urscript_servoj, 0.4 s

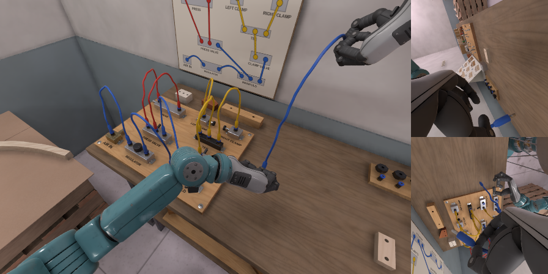R joints 70 62 -21 108 92 -93 -129, 511 -330 438, 94 16 -31, -35 51 -79, 0, tips 19 38 107, 19 53 108, 7 45 63. L joints 40 2 -57 93 63 -47 -103, 413 -198 150, 60 -64 -48, 72 69 -2, 13, tips 18 -27 106, 18 -67 108, 6 -43 74. Torso joints 347. Base. Head -7 46. Camera 135 -10 585, 69 -9 -72, -13 -99 0
servoj([1.2146, 1.0825, -0.3685, 1.8932, 1.5977, -1.6218, -2.2460]) # right
rq_move(255) # right
set_thumb([0.019, 0.038, 0.107]) # right
set_index([0.019, 0.053, 0.108]) # right
set_middle([0.007, 0.045, 0.063]) # right
servoj([0.6996, 0.0387, -0.9984, 1.6265, 1.1006, -0.8225, -1.8024]) # left
rq_move(220) # left
set_thumb([0.018, -0.027, 0.106]) # left
set_index([0.018, -0.067, 0.108]) # left
set_middle([0.006, -0.043, 0.074]) # left
set_torso([0.347])
set_base([0.000, 0.000, 0.0000])
set_head([-0.1276, 0.8004])

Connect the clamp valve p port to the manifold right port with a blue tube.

servoj([1.2146, 1.0823, -0.3680, 1.8924, 1.5990, -1.6218, -2.2464]) # right
rq_move(254) # right
set_thumb([0.019, 0.051, 0.099]) # right
set_index([0.022, 0.040, 0.100]) # right
set_middle([0.007, 0.045, 0.062]) # right
servoj([0.7481, -0.0213, -0.9904, 1.4921, 1.1662, -0.8008, -1.8778]) # left
set_base([0.000, 0.000, 0.0001])
